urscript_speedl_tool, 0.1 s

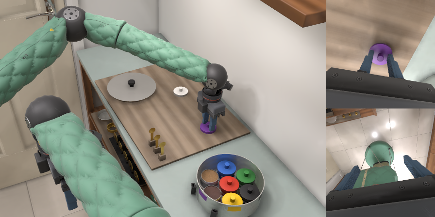R -223 714 586, 0 100 0, 45 0 -89, 110. L 172 944 1060, 0 100 0, 46 0 -89, 34. Base. Camera 975, 0 63 77, 100 -1 0

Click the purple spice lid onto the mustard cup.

speedl(in_tool([0.000, 0.000, 0.000, 0.00, 0.00, 0.00]), a=5) # right
rq_move(0) # right
speedl(in_tool([0.000, 0.000, 0.000, 0.00, 0.00, 0.00]), a=5) # left
rq_move(255) # left
set_base([0.000, 0.000, 0.00])
